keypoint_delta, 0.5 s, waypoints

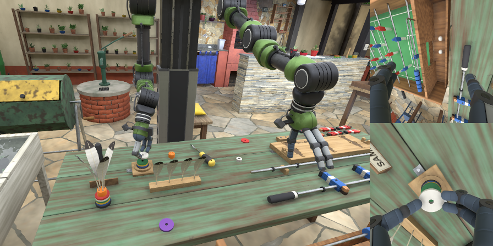R -146 501 736, 0 100 0, 23 0 97, 32, tips 0 -24 129, 12 24 131, -12 26 131. L 372 334 517, 19 91 -38, -10 40 91, 126, tips 0 75 145, 12 -74 147, -12 -74 147. Base. Camera 571, 2 42 91, 100 -6 0

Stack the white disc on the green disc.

R498523500504500515497500487t500507497i500494498m500493498 L500500500 B500500500
